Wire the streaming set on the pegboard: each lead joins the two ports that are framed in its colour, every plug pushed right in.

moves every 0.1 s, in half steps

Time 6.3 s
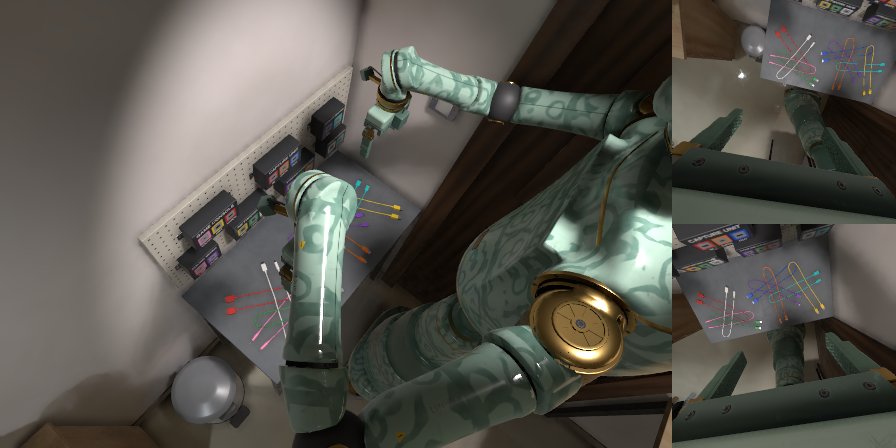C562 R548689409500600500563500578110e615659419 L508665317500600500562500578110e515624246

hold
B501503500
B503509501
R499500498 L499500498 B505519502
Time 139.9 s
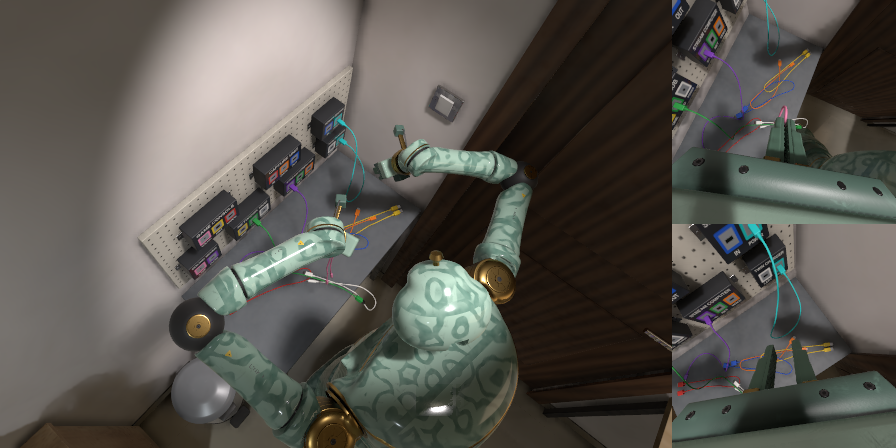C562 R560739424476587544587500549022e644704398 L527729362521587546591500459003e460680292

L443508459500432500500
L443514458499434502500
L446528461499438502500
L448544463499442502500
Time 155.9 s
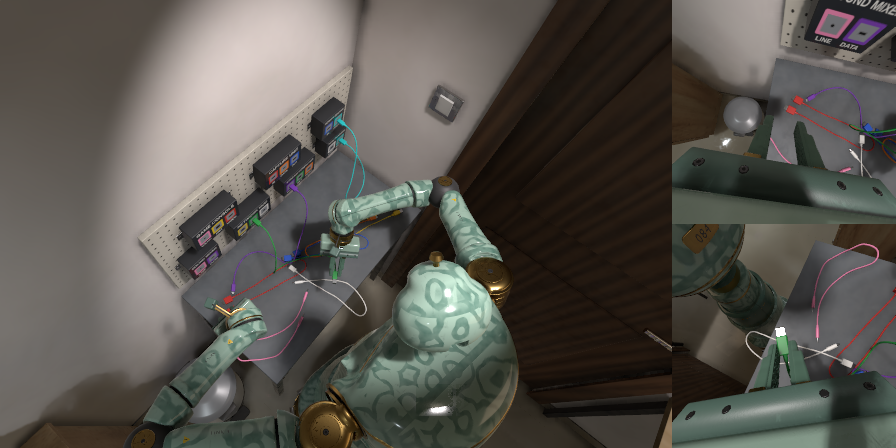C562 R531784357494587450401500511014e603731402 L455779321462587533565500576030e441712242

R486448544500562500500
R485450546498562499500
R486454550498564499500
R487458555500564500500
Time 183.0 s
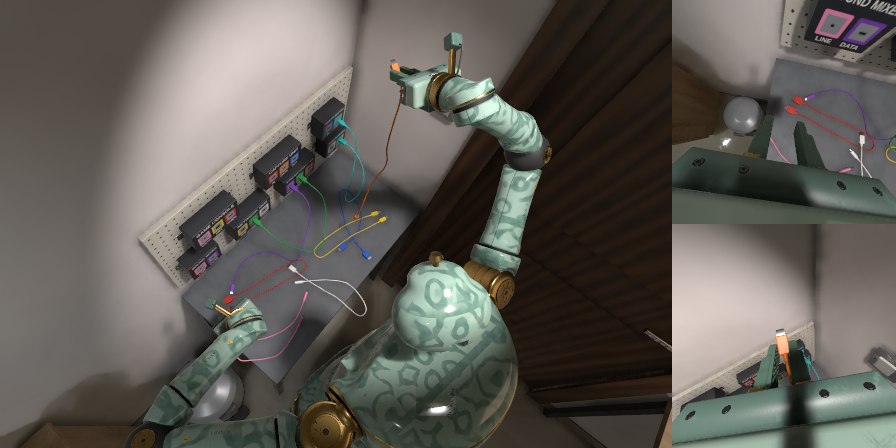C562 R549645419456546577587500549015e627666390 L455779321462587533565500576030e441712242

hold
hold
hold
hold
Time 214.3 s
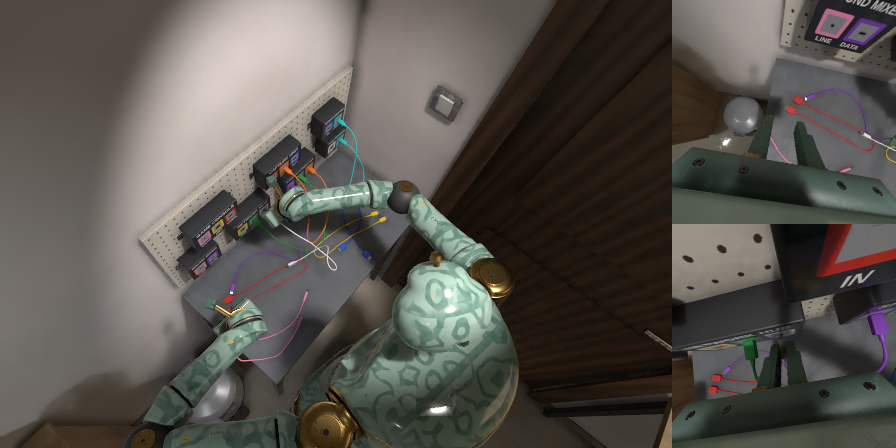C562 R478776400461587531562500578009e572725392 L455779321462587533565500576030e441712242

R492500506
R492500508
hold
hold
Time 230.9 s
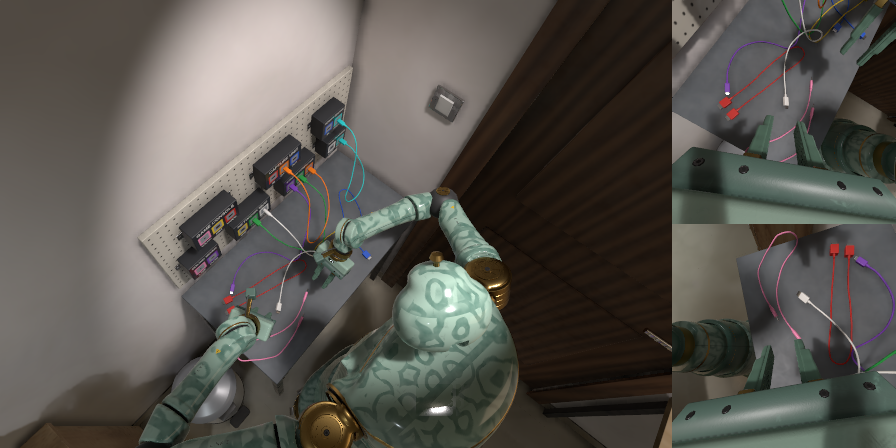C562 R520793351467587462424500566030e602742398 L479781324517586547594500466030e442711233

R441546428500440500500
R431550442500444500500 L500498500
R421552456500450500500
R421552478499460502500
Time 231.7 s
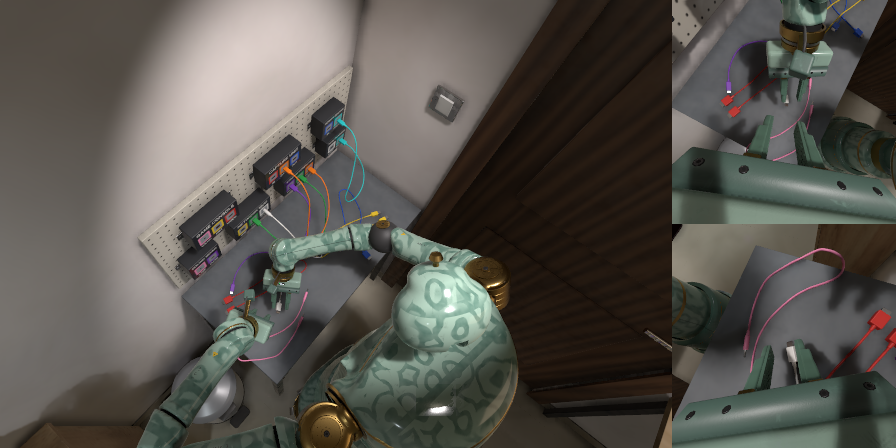C562 R490814338497586449400500508030e562749372 L478779322518587547594500465030e443711232

R491504512502502501500
hold
hold
hold
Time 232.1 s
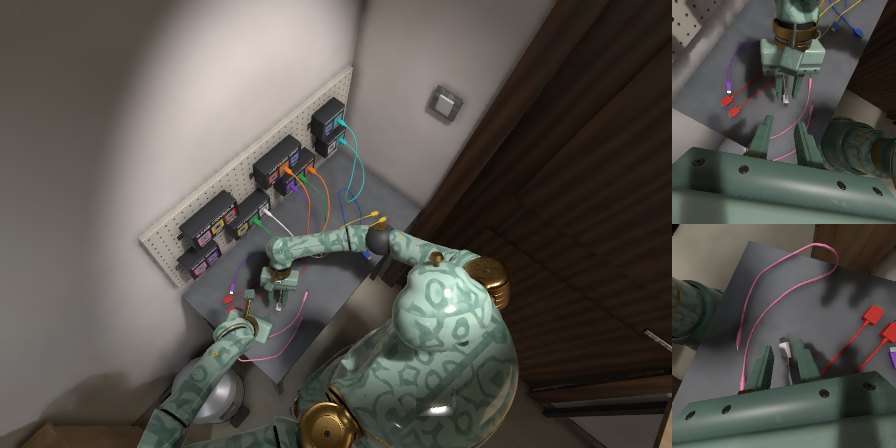C562 R489815339496586450400500508030e561749371 L478779322518587547594500465030e443711232

hold
R501498502
hold
hold
hold
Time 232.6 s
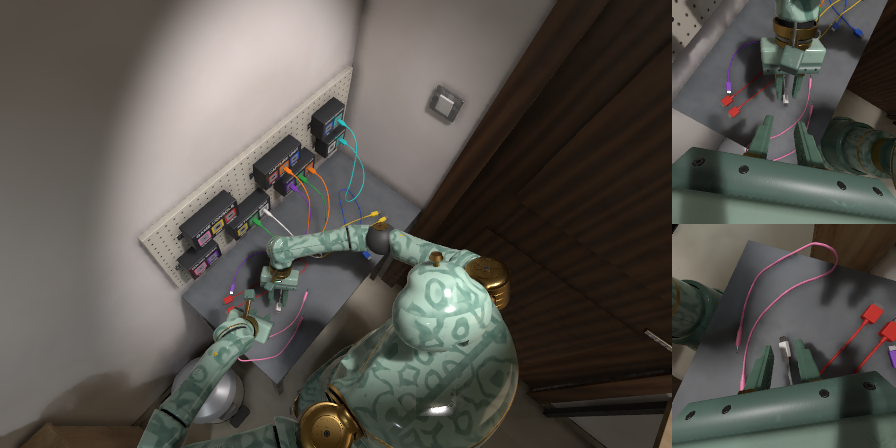C562 R489815339496586450400500508030e561749371 L478779322518587547594500465030e443711232

R503514505500500500497
R506528510
R502532507
R502528501
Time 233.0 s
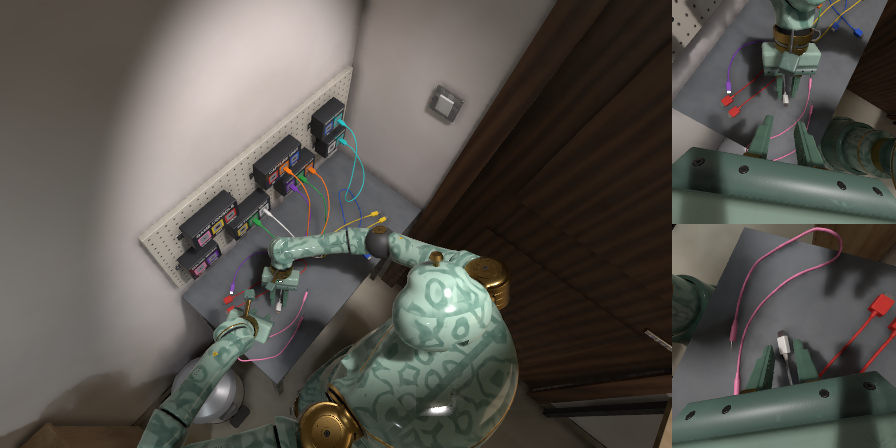C562 R489821341496586450400500508027e561751369 L478779322518587547594500465030e443711232

R501524498
R500518500
R500512500
R500508500
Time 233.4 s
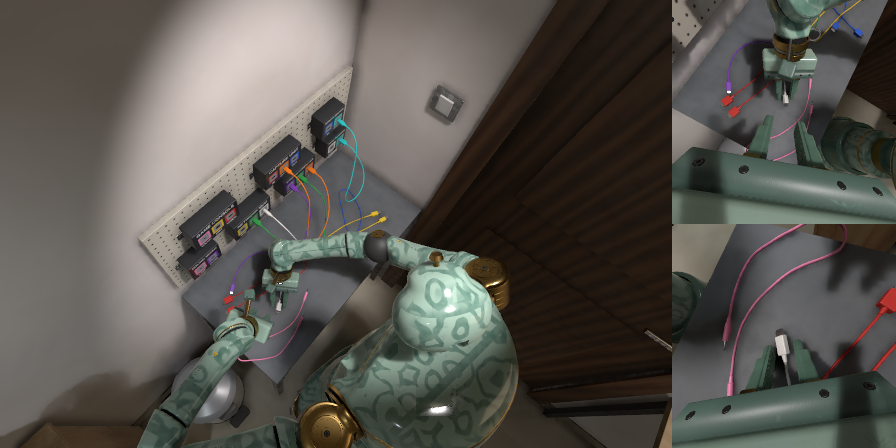C562 R489824341496586450400500508027e560753367 L478779322518587547594500465030e443711232

hold
hold
hold
R502504501502500501473 L500500500
hold
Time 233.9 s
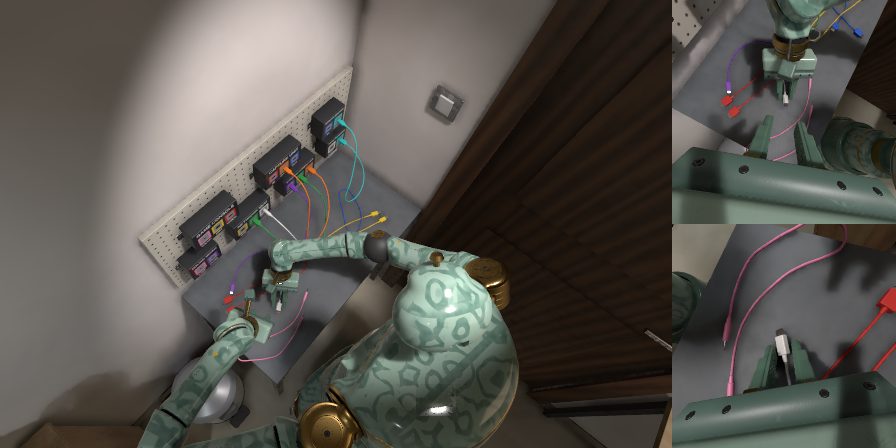C562 R490824341496587450400500508016e560753366 L478779322518587547594500465030e443711232

hold
hold
hold
hold
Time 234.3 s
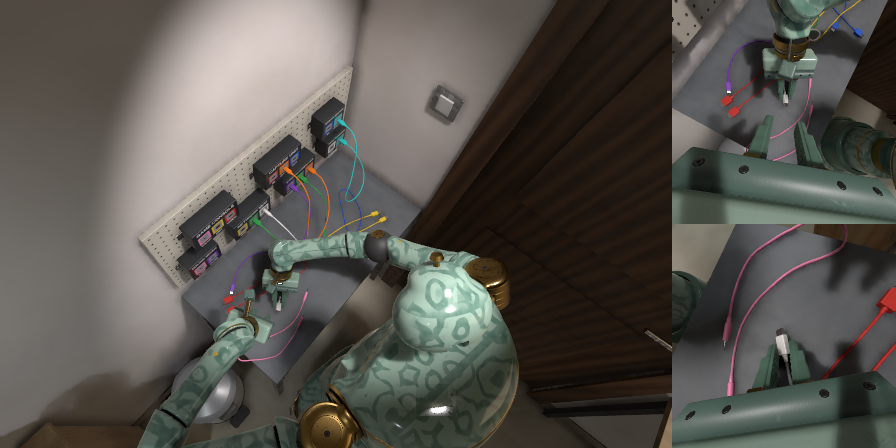C562 R490824341496587450400500508016e560753367 L478779322518587547594500465030e443711232

R508462494
R520424487e533476561
R548416482
R576428481498504499500
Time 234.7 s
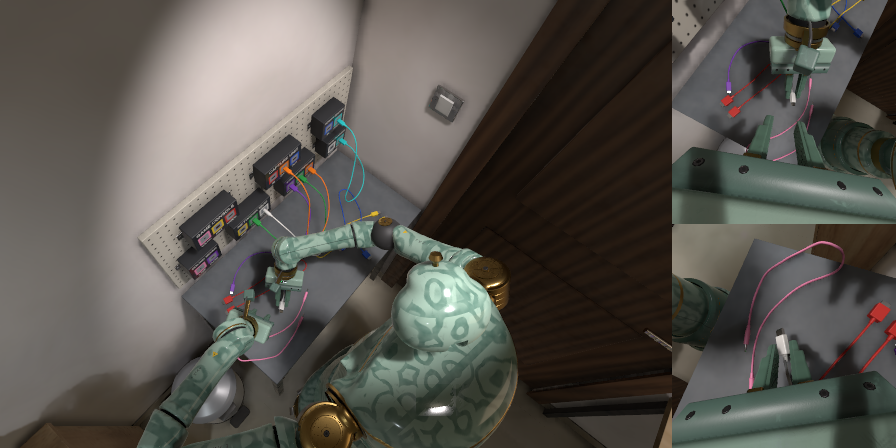C562 R494812338495587451400499509016e567749377 L478779322518587547594500465030e443711232

R592432498498516499500
R596434522497528497500
R596436536497534497500
R596440543499538498500
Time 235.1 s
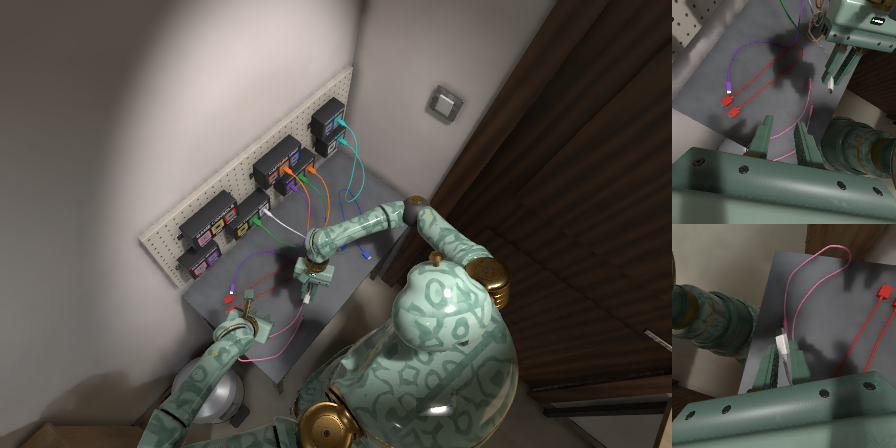C562 R512799341487587452403499524016e589744394 L478779322518587547594500465030e443711232

R597444547498542499500
R596446549498542499500
R594448551499538498500
R588452549499532498500
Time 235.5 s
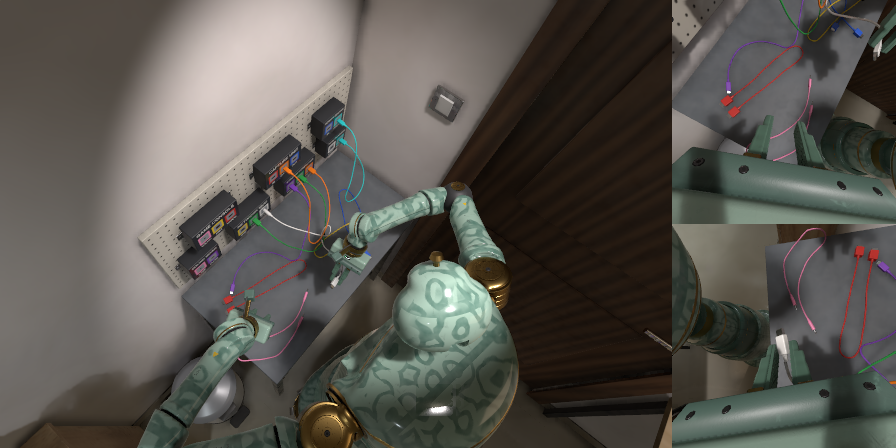C562 R535786353472587459417499555016e617735401 L478779322518587547594500465030e443711232

R578460542498524499500
R563468534498514499500
R536482518501506498500
R511494505
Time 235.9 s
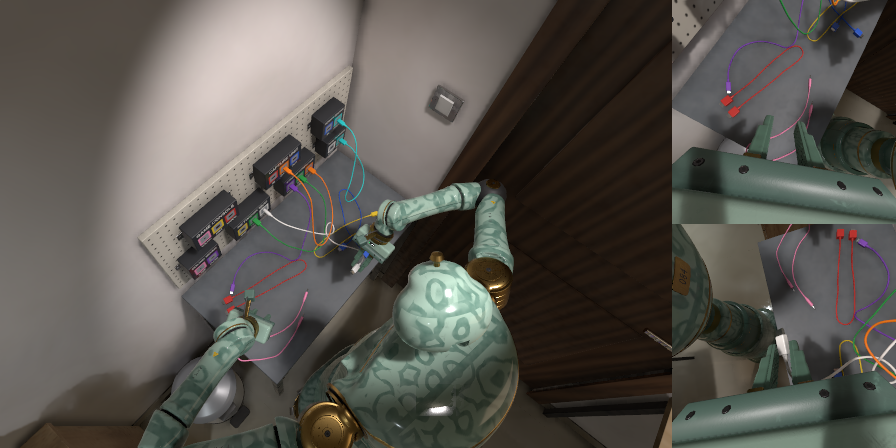C562 R548779360467587462424500565016e635728400 L479779322518587547594500465030e443711232

hold
hold
hold
B500500501
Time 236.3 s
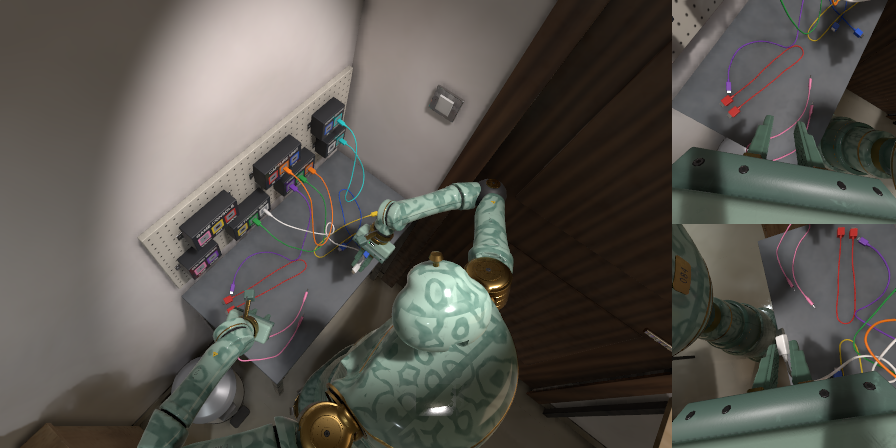C562 R548779360468587462424500565016e635728400 L478779322518587547594500465030e443711232

B500499510
B501499527
B502498544
B503497555
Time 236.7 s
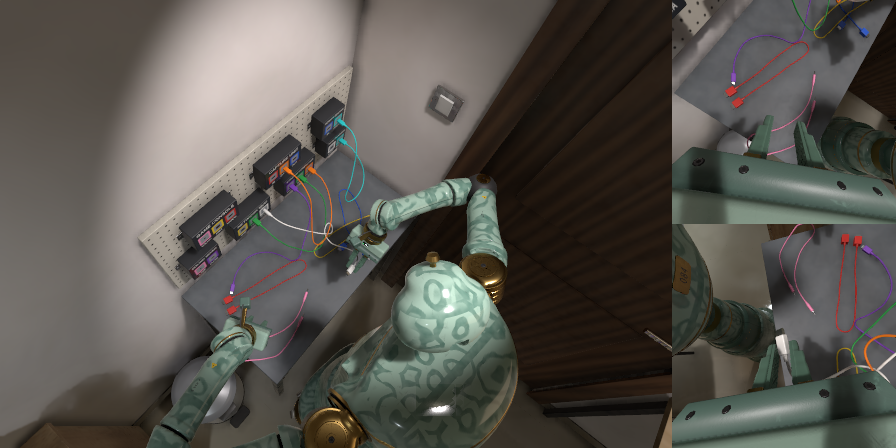C562 R542779358470587460420500559016e626728405 L476779315514587548596500472030e447711223

B503497559
B502497556
B502498546
B501499530
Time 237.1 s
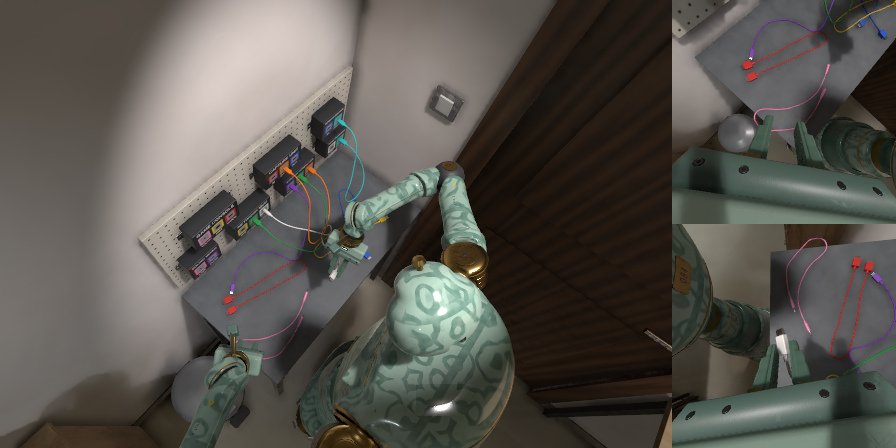C562 R529779354478587456411500545016e605728413 L471779300506587550599500488030e458711204

B500499512
hold
hold
hold
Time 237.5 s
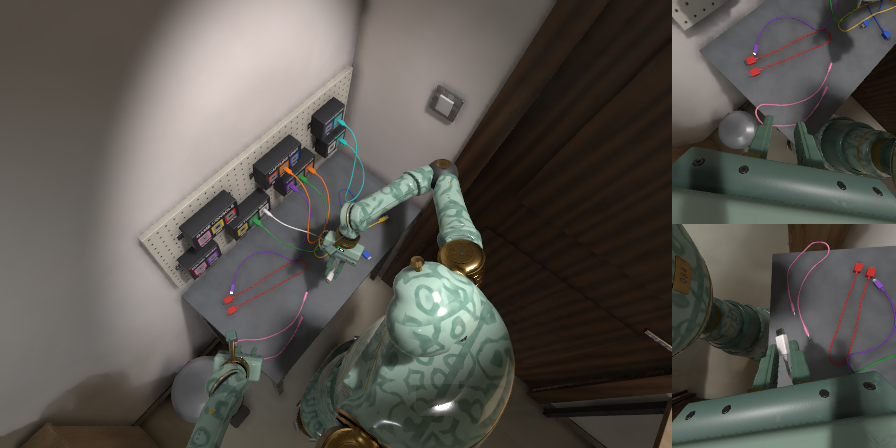C562 R528779353478587455410500543016e602728414 L471779298505587550600500490030e460711202

hold
hold
hold
hold
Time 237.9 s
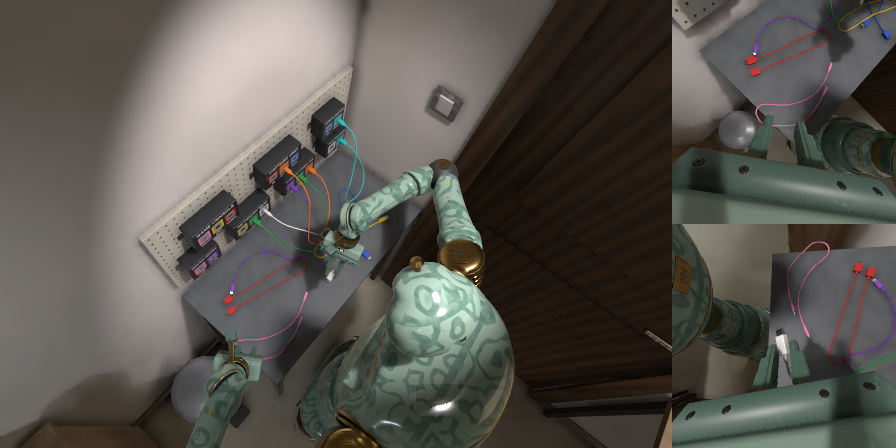C562 R528779353478587455410500543016e602728414 L471779298505587550600500490030e460711202

hold
hold
R501498542500518500500
R501498586500536500500
R504498609499550502500
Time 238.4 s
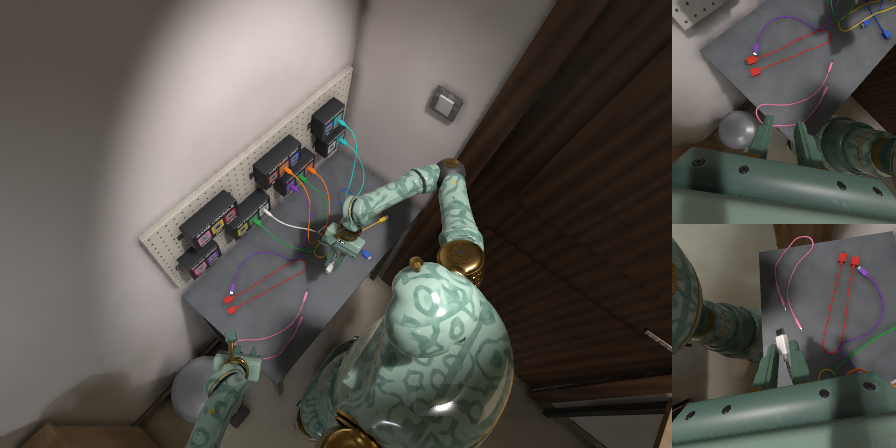C562 R528779362473587458417500555016e609725414 L471779298505587550600500490030e460711202

R507498615500560500500
R511496613500564500500
R516498604503562499500
R514496583516552493500
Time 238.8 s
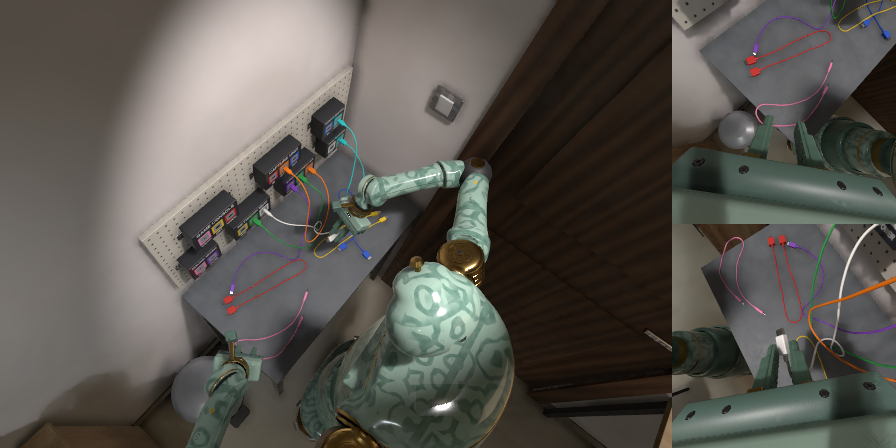C562 R530779387457587475450500587016e624720411 L471779298505587550600500490030e460711202

R513494561528540484500
R512492551533534480500
R511492548535532479500
R514492548538530483500
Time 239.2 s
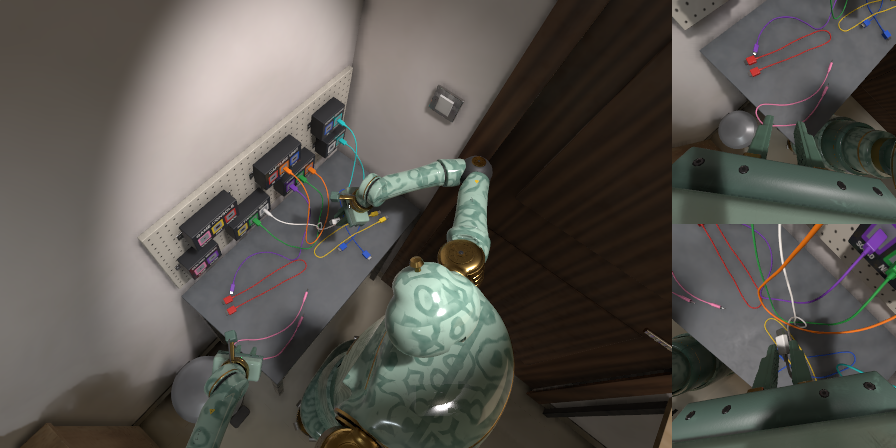C562 R533777399466594507475484596016e622719412 L471779298505587550600500490030e460711202

R517494550540530484500
R518494548540530487500
R517494547540530487500
R518496548542528488500
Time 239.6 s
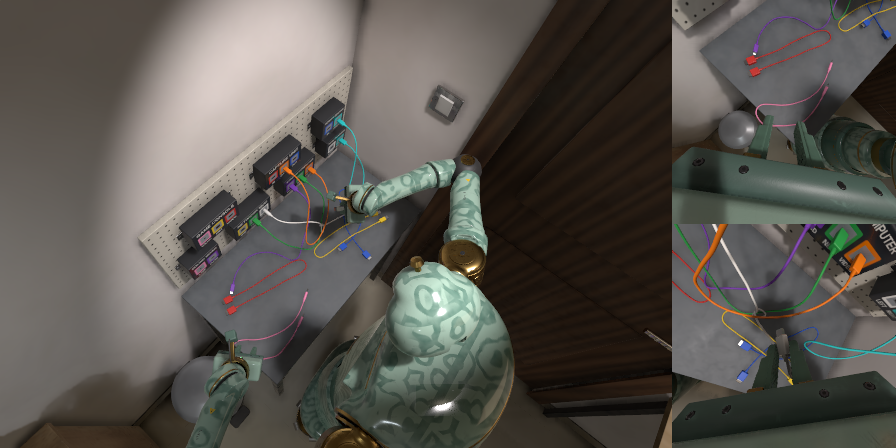C562 R537776410481590540495458591016e615721414 L471779298505587550600500490030e460711202

R522496550546526490500
R525496549546524492500
R525496549546522492500
R528498551547520495500
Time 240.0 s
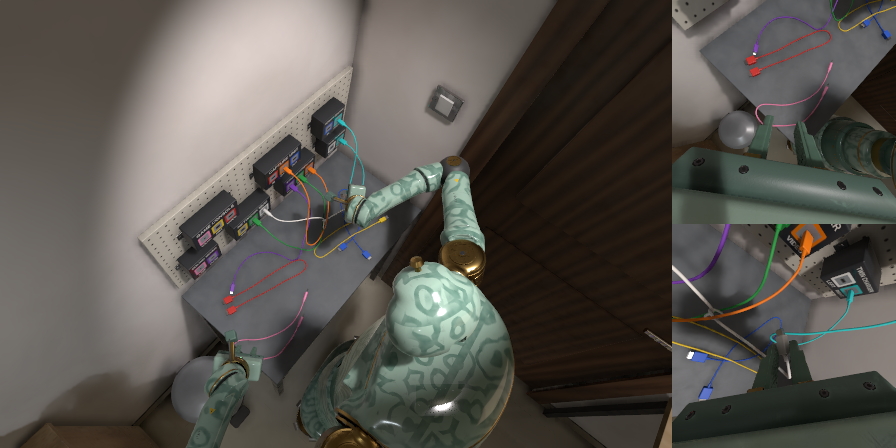C562 R542775421497572570507431572016e608724414 L471779298505587550600500490030e460711202

R531500553549518496500e485516498
R534500552549516496500e488516497
R537498556551514495500
R550500573562512490500
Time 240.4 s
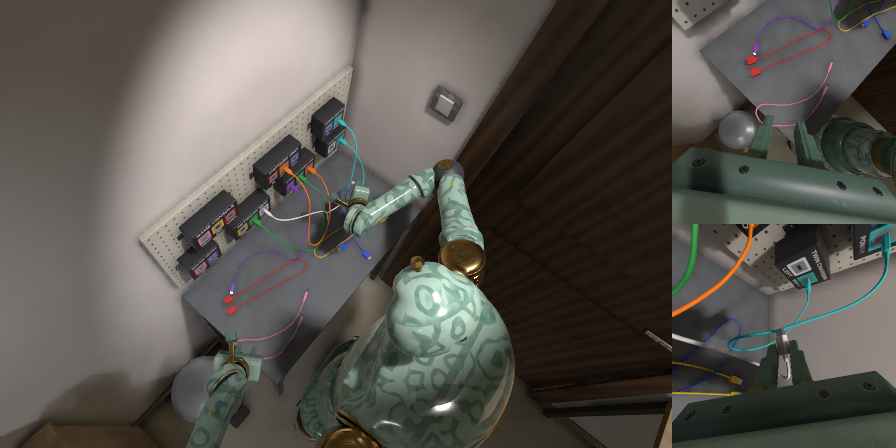C562 R549775432507546589513411545016e606728414 L471779298505587550600500490030e460711202

R557500584570510483500
R535498555559504479500e507554483
R509498519539500477500e513572473
R500498504530500476500e514570469
